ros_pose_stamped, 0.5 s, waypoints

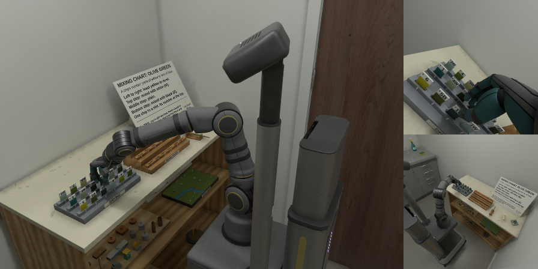R 500 197 890, 11 0 -99, 99 0 11, 16, tips 13 25 105, 18 54 105, 4 54 106. Base. Camera -280 794 1535, 47 -75 -46, -86 -51 -3
pose: {position: {x: 0.5004, y: 0.1969, z: 0.8900}, orientation: {x: 0.706, y: 0.706, z: 0.040, w: 0.038}}
gripper: {position: 0.0158}
thumb: {thumb_x: 0.0126, thumb_y: 0.0253, thumb_z: 0.1048}
index: {index_x: 0.0179, index_y: 0.0536, index_z: 0.1055}
middle: {middle_x: 0.0036, middle_y: 0.0539, middle_z: 0.1058}
base: {forward: 0.0000, left: 0.0000, turn_left: 0.000}

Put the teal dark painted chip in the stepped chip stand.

pose: {position: {x: 0.5012, y: 0.1965, z: 0.8537}, orientation: {x: 0.706, y: 0.706, z: 0.040, w: 0.038}}
gripper: {position: 0.0157}
thumb: {thumb_x: 0.0128, thumb_y: 0.0249, thumb_z: 0.1040}
index: {index_x: 0.0179, index_y: 0.0531, index_z: 0.1048}
middle: {middle_x: 0.0036, middle_y: 0.0538, middle_z: 0.1059}
